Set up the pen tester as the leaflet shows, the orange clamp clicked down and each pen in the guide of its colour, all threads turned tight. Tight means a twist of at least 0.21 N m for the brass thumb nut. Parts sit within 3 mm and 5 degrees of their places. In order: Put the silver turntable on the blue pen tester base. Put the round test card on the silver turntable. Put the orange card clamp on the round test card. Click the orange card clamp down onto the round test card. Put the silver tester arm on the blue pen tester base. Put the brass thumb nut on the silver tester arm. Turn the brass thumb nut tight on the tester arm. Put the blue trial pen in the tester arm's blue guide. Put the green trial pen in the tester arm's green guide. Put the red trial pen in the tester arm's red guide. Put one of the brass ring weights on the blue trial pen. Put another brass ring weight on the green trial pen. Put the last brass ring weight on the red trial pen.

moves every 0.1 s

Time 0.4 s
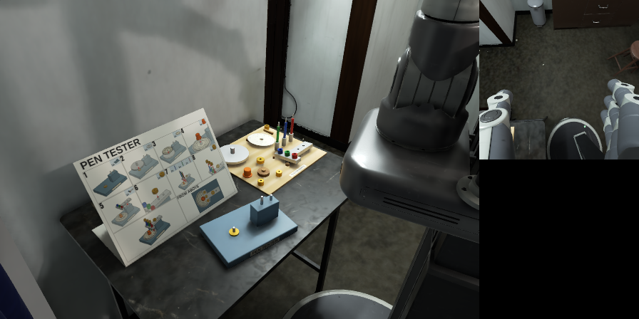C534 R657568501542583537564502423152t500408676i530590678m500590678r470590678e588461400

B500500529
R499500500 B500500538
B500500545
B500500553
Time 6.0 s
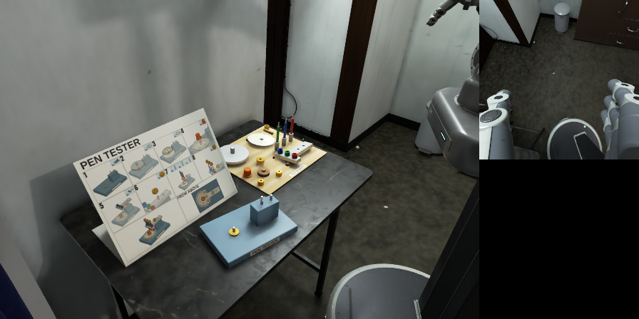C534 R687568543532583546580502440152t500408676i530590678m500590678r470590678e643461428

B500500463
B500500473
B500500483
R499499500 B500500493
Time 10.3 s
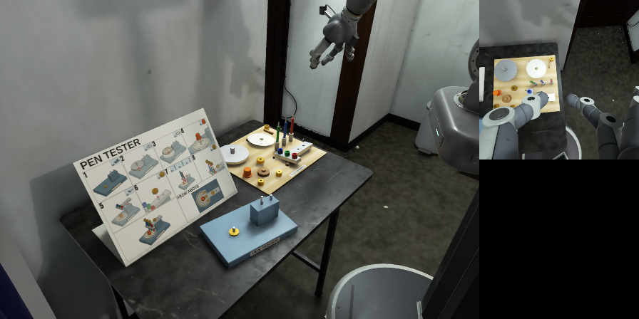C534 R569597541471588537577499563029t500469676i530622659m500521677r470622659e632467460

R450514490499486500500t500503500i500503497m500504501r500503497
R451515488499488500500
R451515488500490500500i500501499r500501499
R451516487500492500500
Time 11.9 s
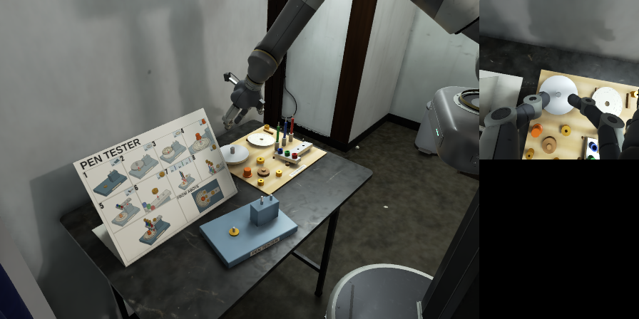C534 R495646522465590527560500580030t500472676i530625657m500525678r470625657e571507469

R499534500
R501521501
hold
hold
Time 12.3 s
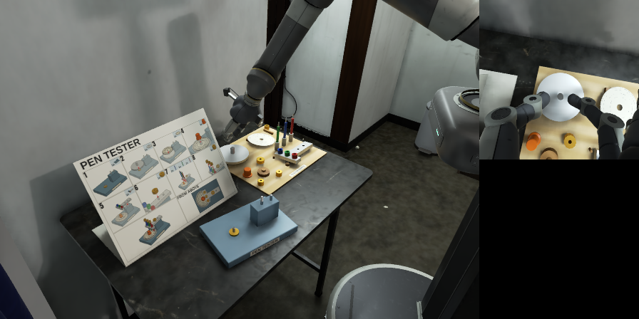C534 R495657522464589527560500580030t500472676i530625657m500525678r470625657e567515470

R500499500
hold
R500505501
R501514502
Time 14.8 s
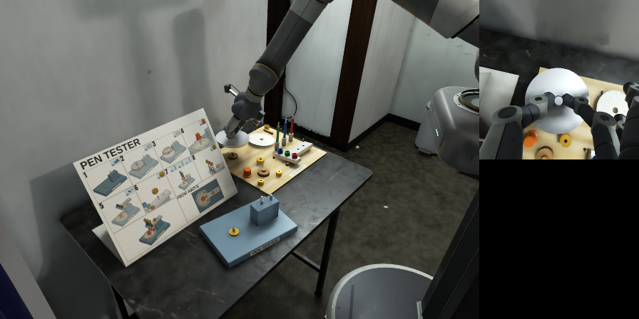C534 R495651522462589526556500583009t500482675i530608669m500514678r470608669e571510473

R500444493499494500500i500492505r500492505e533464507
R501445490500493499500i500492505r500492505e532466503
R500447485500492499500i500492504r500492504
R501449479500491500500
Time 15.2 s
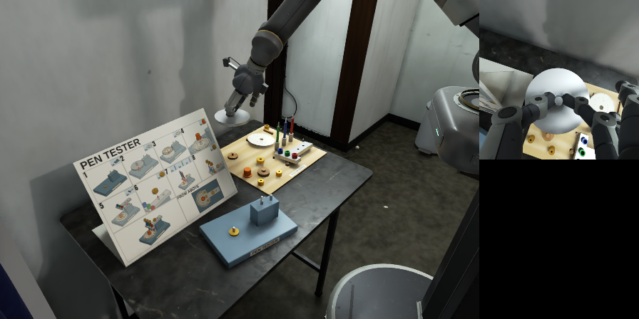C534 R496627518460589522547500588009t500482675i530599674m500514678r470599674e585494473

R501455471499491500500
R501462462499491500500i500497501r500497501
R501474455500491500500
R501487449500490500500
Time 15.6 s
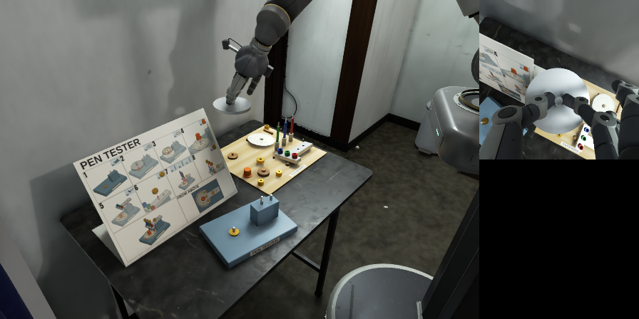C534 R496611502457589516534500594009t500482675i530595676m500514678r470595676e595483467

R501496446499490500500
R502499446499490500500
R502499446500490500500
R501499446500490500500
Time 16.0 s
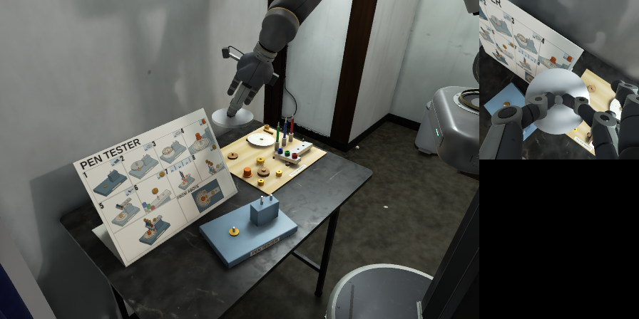C534 R497610478455589509519500598009t500482675i530594676m500514678r470594676e596478458

R502499446499490499500
R502499447499490500500e500495486
R502500447500490500500e498496484
R502501446500491500500e497497482
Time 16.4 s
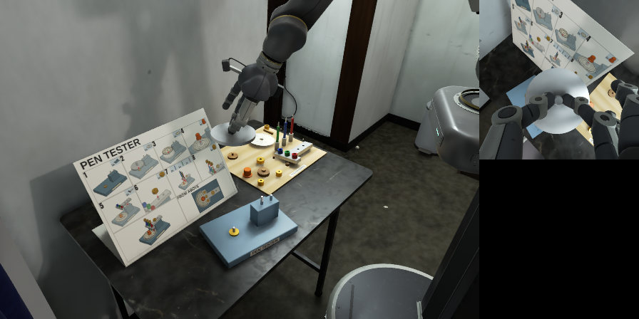C534 R497610454454589502504500600009t500482675i530594676m500514678r470594676e595476450

R501508448499491500500
R502519453499491500500
R502531461500491500500
R501541469500492500500
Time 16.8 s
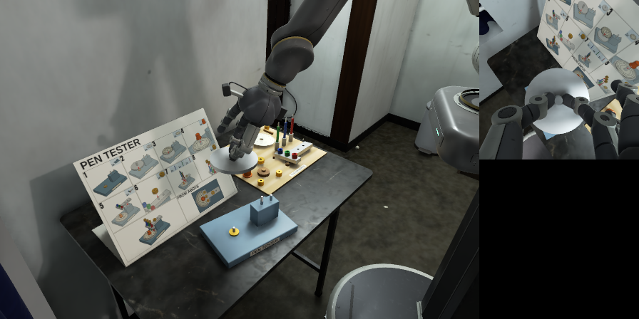C534 R498619432455589496490500600009t500482675i530594676m500514678r470594676e588479441

R501547477500493500500
R501550485500493500500
R501551490500493500500
R501551494500494500500
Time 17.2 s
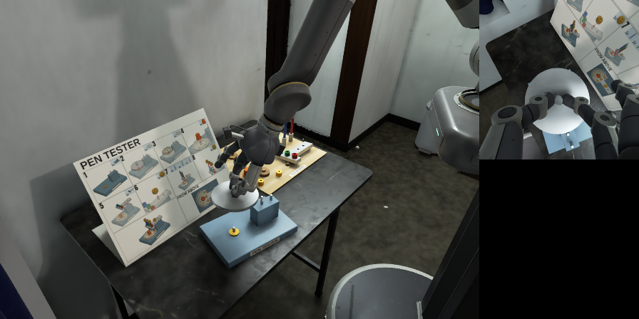C534 R498641424456589490479500598009t500482675i530594676m500514678r470594676e572491435

R501545497500496500500
R501534499500497501500e479527494
R501526501500498501500e484522494
R500523500e487520495
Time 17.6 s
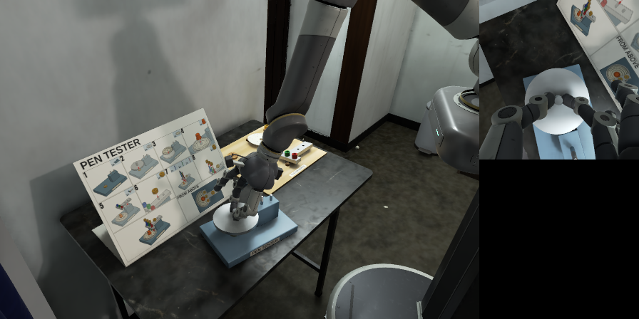C534 R498658423456589488474500596009t500482675i530594676m500514678r470594676e562504433

R500518501e491514497
R501508500500500500500e496507498
Re500499499
hold
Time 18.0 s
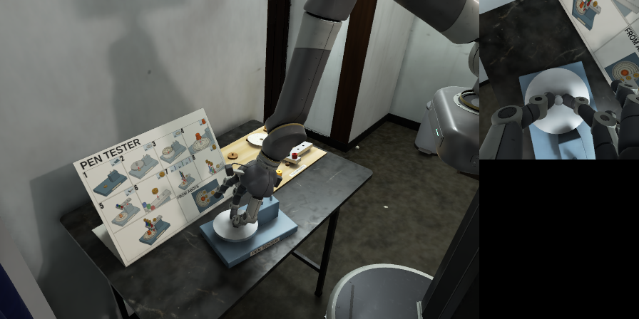C534 R498663423456589488473500596009t500482675i530594676m500514678r470594676e559508432

hold
R498501500501500500500
R497504499502500501500
R498506499
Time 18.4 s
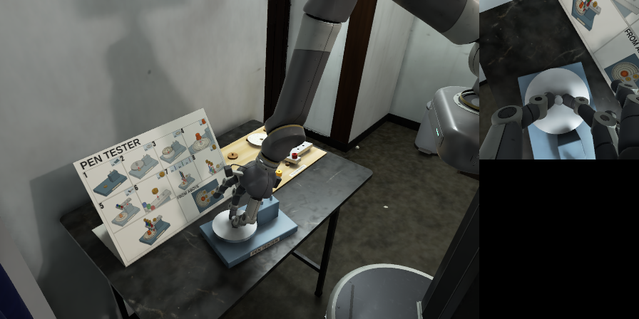C534 R497664423455589489473498596009t500482675i530594676m500514678r470594676e559509430

R500507500
R501508501
R501508501
hold
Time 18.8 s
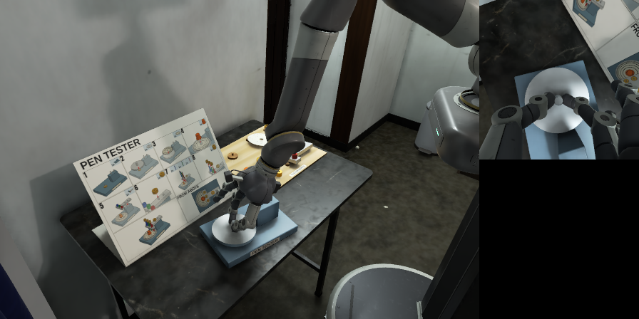C534 R497668423455589489473498596009t500482675i530594676m500514678r470594676e557512429

hold
R501499501
hold
R500500500t500516494m500473487
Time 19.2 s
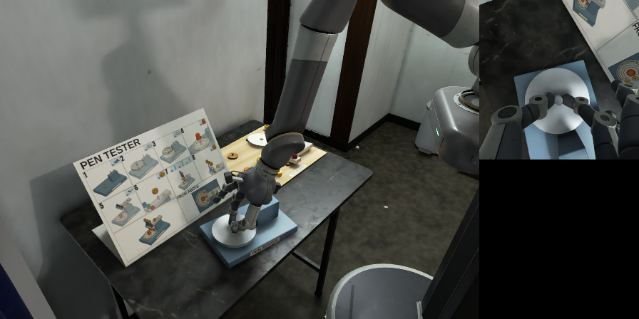C534 R497668422455589489473498596009t500482675i530594676m500514678r470594676e557513428

Rt500506498m500490496
R501499501t500499500m500501500
Rt500498500m500502500
Rt500497500m500503500
Rt500497500m500504500
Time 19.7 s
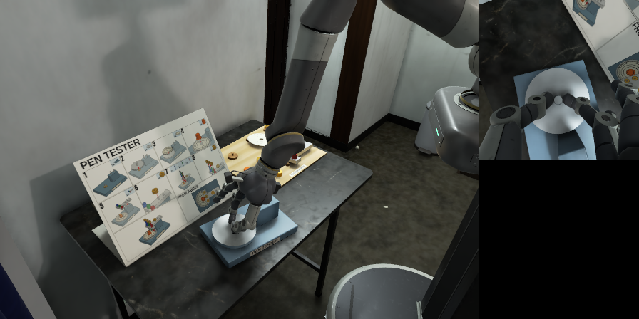C534 R497668423455589490473498596015t500478676i530594676m500516678r470594676e557512428

R500499500t500492500i500514493m500509500r500514493
Rt500492500i500520489r500520489
Rt500496500i500522487r500522487
R500498500i500516489r500516489
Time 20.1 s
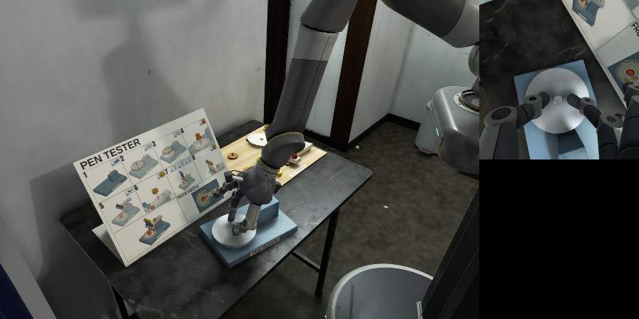C534 R497668423455589490473498596030t500471676i530612667m500524678r470612667e557512429

R500487500i500511491r500511491
R501475502t500496500i500507494m500505500r500507494
R503467512500501499500t500488500m500513500
R505465524500503497500t500480500i500503498m500521500r500503498
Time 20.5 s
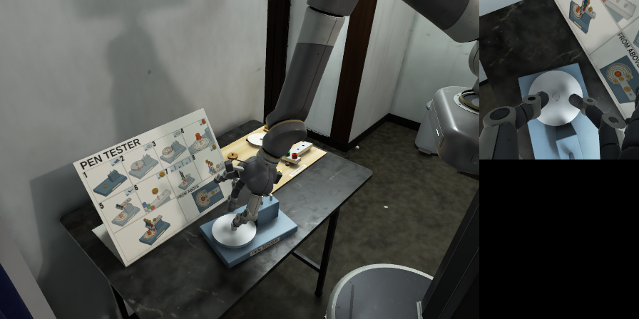C534 R497659425455589490474498597038t500468676i530623658m500529678r470623658e562504432

R507471536500504496500t500474500m500526500
R508480544500504497500t500479500m500520500
R509489548499504496500
R510494550499504496500i500501499
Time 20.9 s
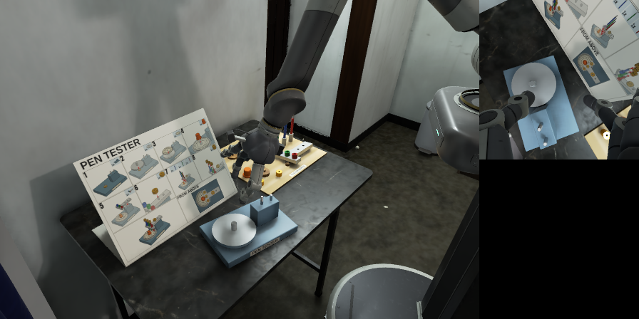C534 R501649443460591493481499598086t500444676i530623658m500554678r470623658e571497450

R509496551500505496500i500502498r500502498
R509498550500506495500
R509500549499506495500e521508547
R510500550499506495500e523510547
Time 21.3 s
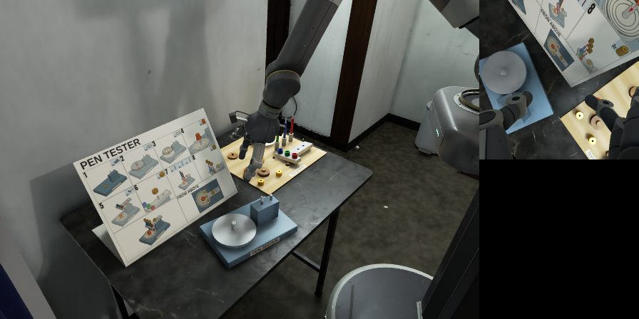C534 R506648466466594496489501599090t500442676i530623659m500555678r470623659e579498470

R510500551499506495500
R509500550499506495500
R509500549499506495500
R509499550499506495500
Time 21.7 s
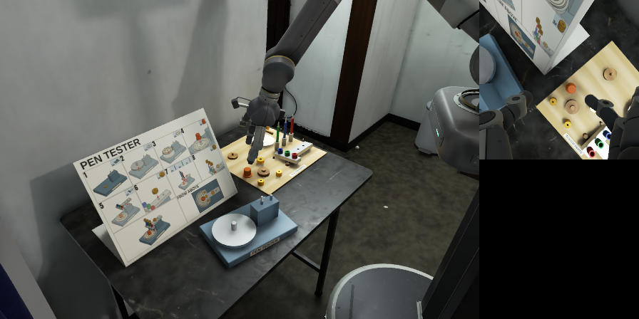C534 R510648488473596497499502600090t500442676i530623659m500555678r470623659e589503487

R510500550499506495500
R510500550499506495500
R509500549499506494500e512516521
R509500550499506494500e510517519
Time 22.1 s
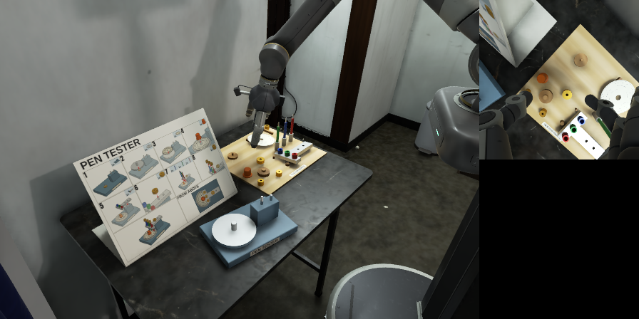C534 R515648511481598497508504600090t500442676i530623659m500555678r470623659e596509497

R509501551499506495500
R509502550499506496500
R510505549499505496500
R510508549499505496500
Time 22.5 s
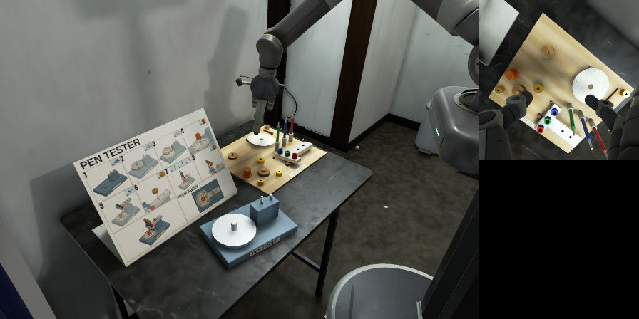C534 R520649533487599496517506598090t500442676i530623659m500555678r470623659e598518504

R509515547499504496500
R507522543499504497500e496539514
R506531532499503497500e494541511
R504537520500503498500e493537506
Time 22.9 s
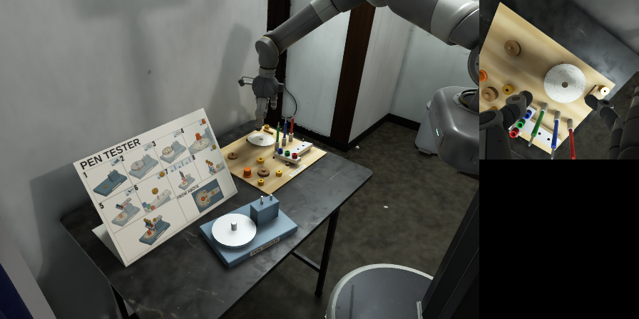C534 R523659552493600494523508597090t500442676i530623659m500556678r470623659e596535510

R501533508501502499500
R500525501
R500513500
hold
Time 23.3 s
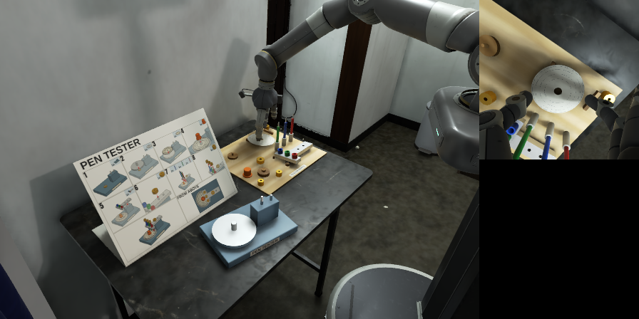C534 R524670554494600494525507597090t500442676i530623659m500556678r470623659e594545511

R500500500500500500500
R500500499
hold
hold
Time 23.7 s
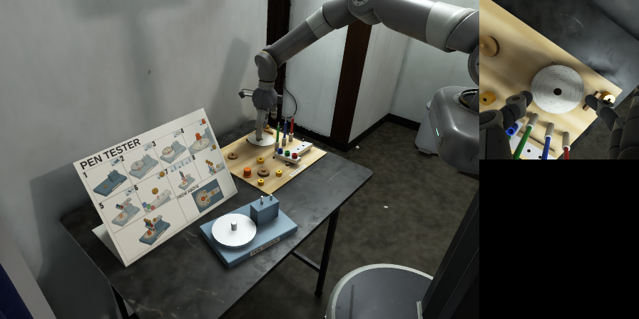C534 R524670554494600494525507597090t500442676i530623659m500556678r470623659e594545511

R500505499
R501510499499500501500
R501512499
R500510500
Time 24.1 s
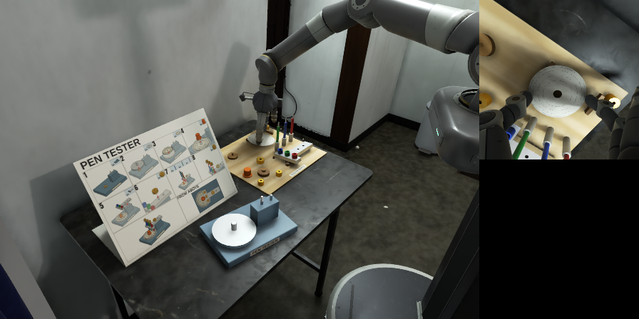C534 R524674554493600493525509596090t500442676i530623659m500556678r470623659e594547511

R500508499
R500505500
hold
R500502500m500501500
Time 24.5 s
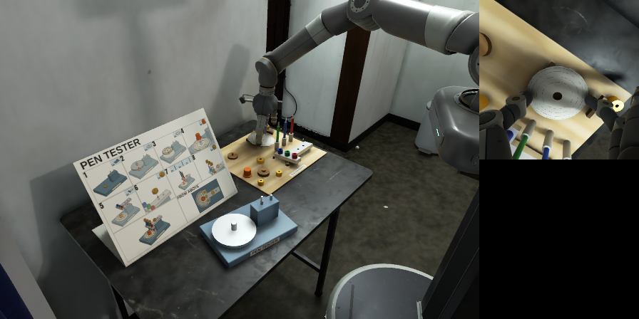C534 R524676554493600493525508596090t500442676i530623659m500555678r470623659e593549511

hold
Rt500505500i500502498m500495500r500502498
hold
hold
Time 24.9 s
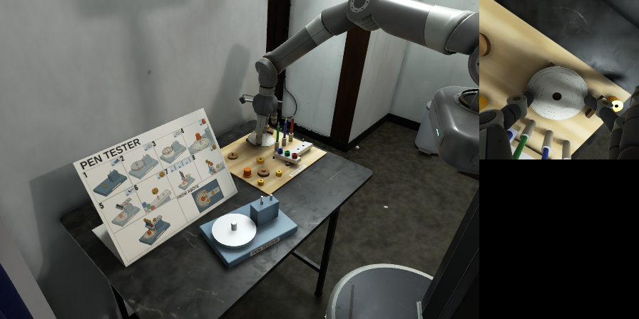C534 R524676554493600494525508597086t500445676i530622659m500553678r470622659e593549511

Rt500505500m500499500
Rt500505500
hold
Rt500505500
Rt500505500
hold
Rt500505500
Rt500502500i500502498m500495501r500502498
Rt500505499i500499501m500490500r500499501
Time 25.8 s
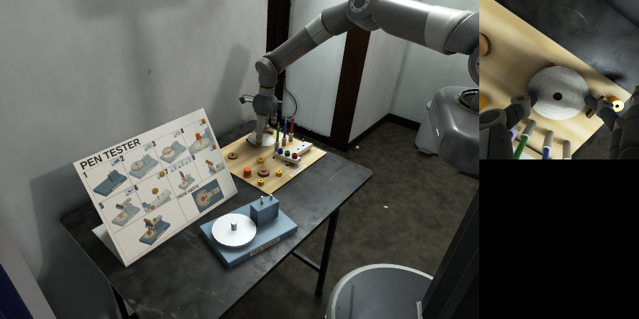C534 R524676553493600494525508597080t500451676i530622660m500554678r470622660e593549511

R500501500t500506499i500494505m500489500r500494505
R500500500i500492507r500492507
R500499500i500491507r500491507
Ri500492506r500492506
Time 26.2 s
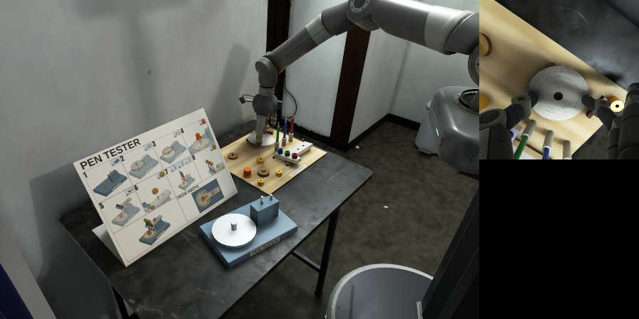C534 R524676553493600493525508597074t500452676i530614666m500550678r470614666e593549511

R500498500
R500497500i500497502r500497502
R500496500
R500495500
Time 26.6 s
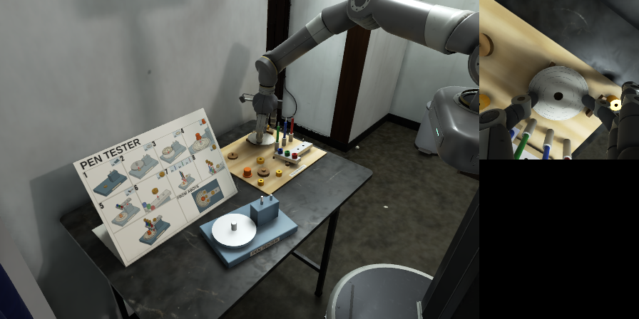C534 R524675553493600493525508596074t500452676i530608670m500550678r470608670e594548511

R500494500
R500494500i500499501r500499501
R500495500
hold
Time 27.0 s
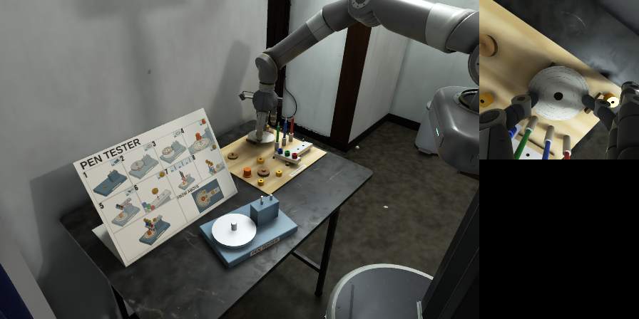C534 R524672554493600493525508596074t500452676i530608670m500550678r470608670e594546511

hold
hold
R500484499
R500467498
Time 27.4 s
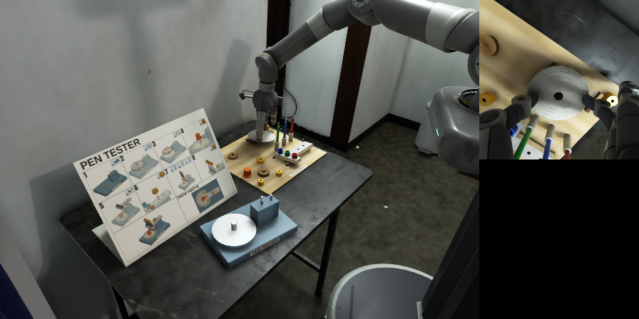C534 R524670553493600493525508596074t500452676i530606672m500550678r470606672e594544511

R500454497500499500500e509466497
R499451493500499499500e508465495
R498449491500499499500
R497449487500499499500
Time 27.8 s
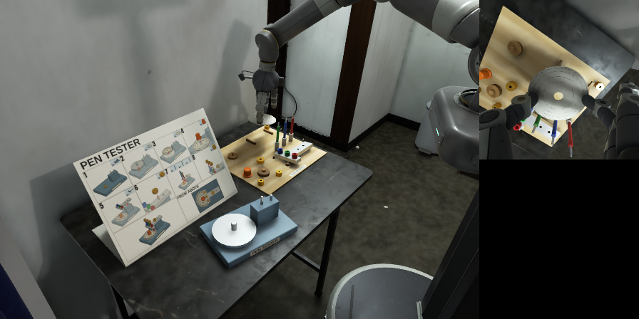C534 R523648551493600494524507597074t500452676i530606672m500550678r470606672e598527508

R496451481500499499500
R495455475500498499500
R493461468
R491467461500499499500e503470482
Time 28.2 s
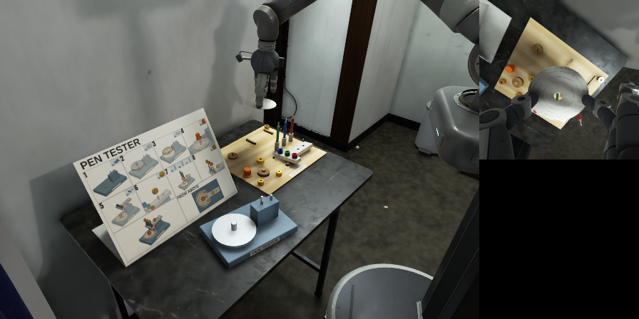C534 R521628540494600495522506597074t500452676i530606672m500550678r470606672e599510500

R490477454500498499500
R490486451500498499500
R489493450500498499500
R489497449500498499500
